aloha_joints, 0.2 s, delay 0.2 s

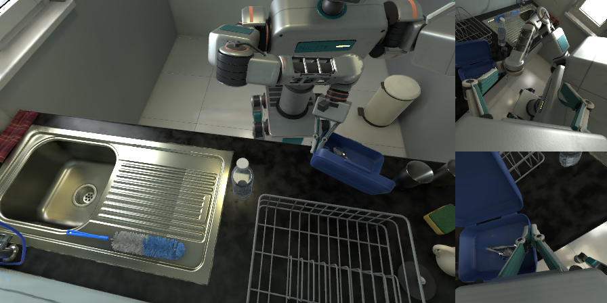R joints 129 13 -98 117 -141 119 95, 549 -60 950, 55 -20 -81, -51 -85 -14, 2. L joints 123 29 -24 109 -99 122 -3, 332 96 1325, 10 -76 -64, -94 -28 19, 144. Torso joints 173. Camera 934 -330 1646, -48 -5 -88, -1 100 -5
[2.140, 0.511, -0.427, 1.911, -1.725, 2.137, -0.050, 1.00, 2.245, 0.220, -1.714, 2.043, -2.458, 2.072, 1.667, 0.02, 0.173]

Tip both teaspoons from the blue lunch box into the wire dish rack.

[2.140, 0.511, -0.427, 1.911, -1.725, 2.137, -0.050, 1.00, 2.253, 0.230, -1.701, 2.052, -2.458, 2.073, 1.671, 0.00, 0.174]
